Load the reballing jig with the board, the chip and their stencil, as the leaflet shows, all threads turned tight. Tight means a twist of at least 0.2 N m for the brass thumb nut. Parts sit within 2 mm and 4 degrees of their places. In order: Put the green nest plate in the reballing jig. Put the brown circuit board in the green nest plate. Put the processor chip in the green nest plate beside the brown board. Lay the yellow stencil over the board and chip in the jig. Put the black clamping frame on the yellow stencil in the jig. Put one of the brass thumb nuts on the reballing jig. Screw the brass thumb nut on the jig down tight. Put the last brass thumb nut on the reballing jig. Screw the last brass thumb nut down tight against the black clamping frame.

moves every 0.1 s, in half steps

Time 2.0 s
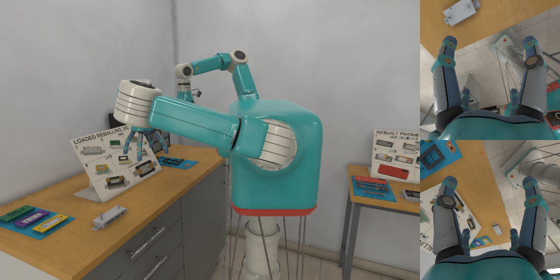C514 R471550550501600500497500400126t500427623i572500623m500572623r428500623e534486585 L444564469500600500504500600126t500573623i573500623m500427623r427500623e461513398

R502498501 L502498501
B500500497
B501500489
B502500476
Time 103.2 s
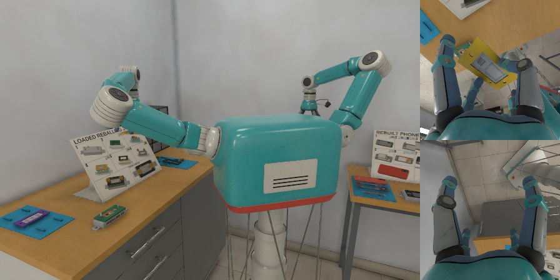C514 R624565576500600499403500476126t500427623i572500623m500572623r428500623e665493519 L424552504500600500511500599042t500528623i575500622m500473623r425500622e431520434

B501500498
B506500491
B512500479
R501500504 L500498506 B518500466
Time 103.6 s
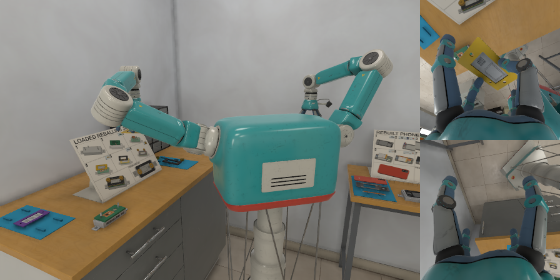C514 R626565577500600500402500479126t500427623i572500623m500572623r428500623e666493520 L424552511500600501514499599042t500528623i575500622m500473623r425500622e430520439

B523500455
L499498502 B529499444
R501498498 L499498502 B534497435
B538497429
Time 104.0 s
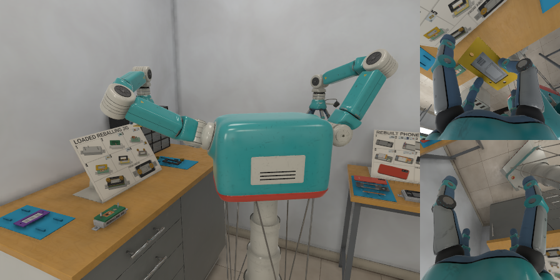C514 R638565578500600500400500494126t500427623i572500623m500572623r428500623e668493516 L429552544500600501529499596042t500528623i575500622m500473623r425500622e423520470

B542497423
B545495418
B547494417
L505498504 B547493420
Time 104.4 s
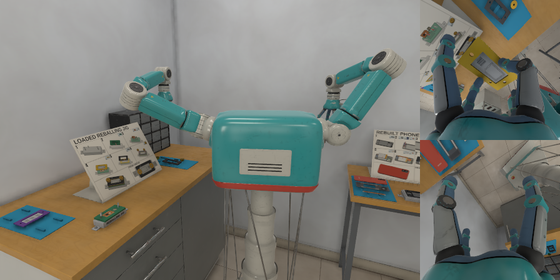C514 R656565576500600499402500519126t500427623i572500623m500572623r428500623e671493509 L444552593500600500551500586042t500528623i575500622m500473623r425500622e421520520

B547492423
R499496498 B547490432
L502496501 B544490444
B540489449
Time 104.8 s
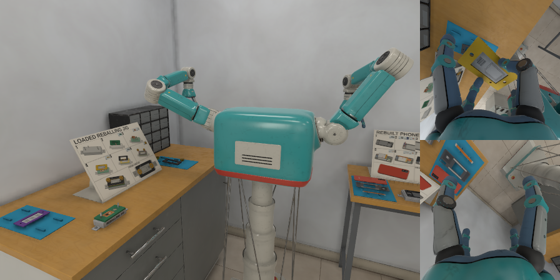C514 R673565569499600500409500542126t500427623i572500623m500572623r428500623e670493500 L472552639500600500571500571042t500528623i575500622m500473623r425500622e431520575

B537488455
B532487464
R500498500 L501498498 B527486472
B522485481
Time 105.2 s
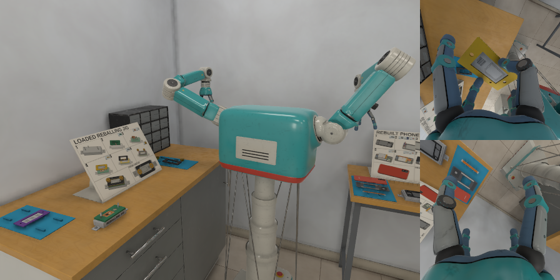C514 R682565564499600500417500556126t500427623i572500623m500572623r428500623e668493495 L495552664500600500581500559042t500528623i575500622m500473623r425500622e446520610

L497498497 B517484491
R498498499 L495496496 B511483502
hold
R497496495 L496496493
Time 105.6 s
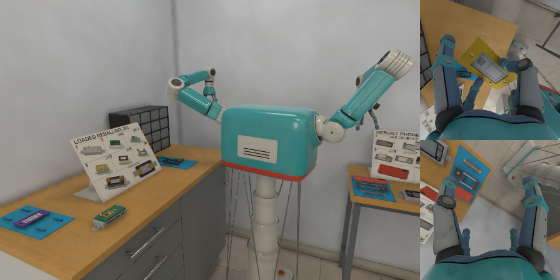C514 R684566566499600500418500557126t500427623i572500623m500572623r428500623e669493497 L498552668500600500581500558042t500528623i575500622m500473623r425500622e450520617

hold
R500498500 L500498500
hold
hold
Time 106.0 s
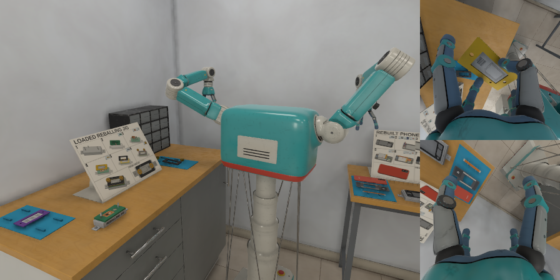C514 R684566566499600500418500557126t500427623i572500623m500572623r428500623e670493498 L497552667500600500581500558042t500528623i575500622m500473623r425500622e450520616

R497496497
hold
hold
hold
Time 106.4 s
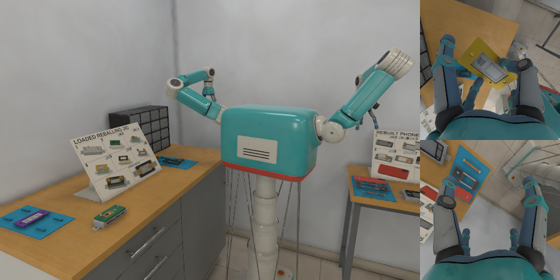C514 R684565566499600500418500557126t500427623i572500623m500572623r428500623e669493497 L497552667500600500581500558042t500528623i575500622m500473623r425500622e450520616

B500500501
B500500505
B502500513
B504500524
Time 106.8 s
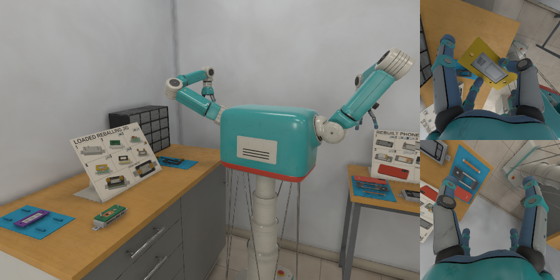C514 R683565567500600500417500556126t500427623i572500623m500572623r428500623e669493497 L496552666500600500581499559042t500528623i575500622m500473623r425500622e449520615

B504500534
R499498502 L498498499 B504500543
B504501548
B504502553
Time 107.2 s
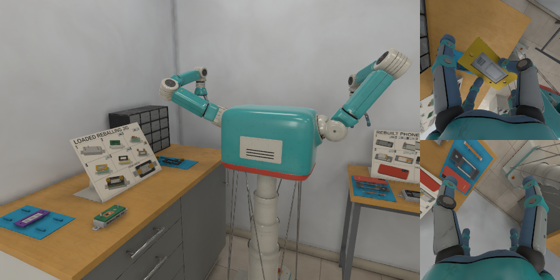C514 R682565581499600500411500546126t500427623i572500623m500572623r428500623e676493510 L484552657500600500573500568042t500528623i575500622m500473623r425500622e444520602

B505503560
R499498502 B505503568
L499498498 B505504572
B506505576
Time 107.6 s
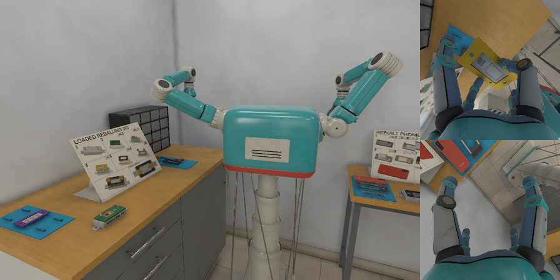C514 R676565604500600500404500528126t500427623i572500623m500572623r428500623e683493531 L466552640500600500559500581042t500528623i575500622m500473623r425500622e438520580

R499498502 B506507578
B506508581
B506509581
B507510579
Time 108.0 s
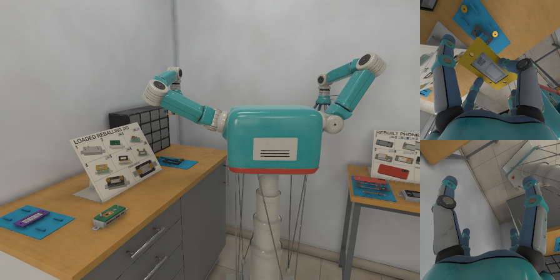C514 R661565631500600499400500503126t500427623i572500623m500572623r428500623e686493562 L450552614500600500537500593042t500528623i575500622m500473623r425500622e438520549

B506512577
L498498501 B506513575
R501498498 B507515576
B508517576
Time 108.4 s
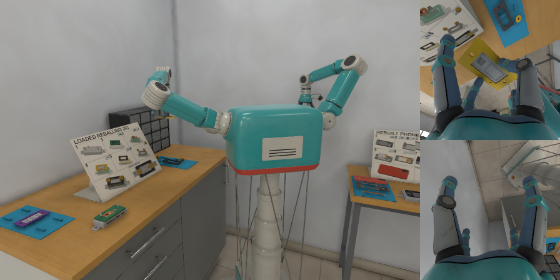C514 R642565653500600499402500479126t500427623i572500623m500572623r428500623e683493591 L441552586500600501514499599042t500528623i575500622m500473623r425500622e444520520

B508518570
B508518563
B508519559
B507520550
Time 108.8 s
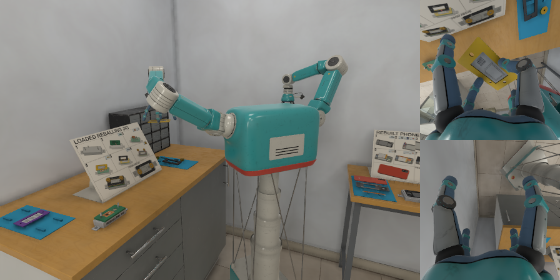C514 R621565668500600499409500459126t500427623i572500623m500572623r428500623e672493618 L438552561500600501493499600042t500528623i575500622m500473623r425500622e456520496

R498498499 L497500503 B505521543
B504522539
B504523534
B503524527
